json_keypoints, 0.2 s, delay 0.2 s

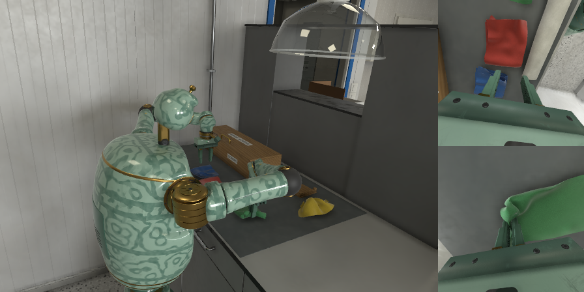R 465 -3 926, -1 2 -100, 0 100 2, 6. L 423 369 1038, 0 0 -100, -100 0 0, 44. Base. Camera -243 -913 1644, 47 81 -34, 87 -48 5
{"right": {"points": [466.7, -5.1, 1045.7, 465.4, -16.5, 925.6, 465.5, 9.9, 926.0]}, "left": {"points": [422.1, 369.1, 1157.8, 390.5, 368.5, 1037.6, 454.5, 368.6, 1037.9]}, "base": [0.0, 0.0, 0.000]}

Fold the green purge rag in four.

{"right": {"points": [466.7, 14.0, 1075.5, 465.4, 2.1, 955.5, 465.4, 26.1, 955.5]}, "left": {"points": [421.9, 369.0, 1157.8, 390.4, 368.3, 1037.6, 454.4, 368.5, 1037.9]}, "base": [-0.1, -0.2, 0.000]}
